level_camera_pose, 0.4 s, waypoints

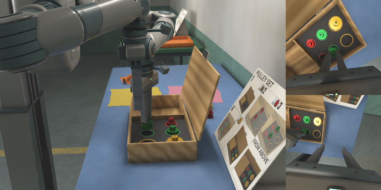R -27 321 866, 0 100 0, 2 0 -100, 75. L -6 476 1093, 0 100 0, -46 0 -89, 21. Base. Camera 1379, -1 33 94, 100 4 0
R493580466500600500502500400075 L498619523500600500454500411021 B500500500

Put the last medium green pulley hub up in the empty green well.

L498621523500600500454500411015
